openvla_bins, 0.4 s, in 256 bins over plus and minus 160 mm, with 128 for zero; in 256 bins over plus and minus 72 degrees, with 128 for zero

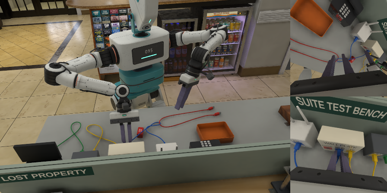R -79 233 910, 9 100 2, -99 9 -4, 14. L 166 46 972, -27 87 40, -59 18 -79, 28. Base. Camera 762, -5 -81 -59

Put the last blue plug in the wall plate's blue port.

128 128 128 128 128 128 55 128 128 128 128 128 128 54 128 128 128
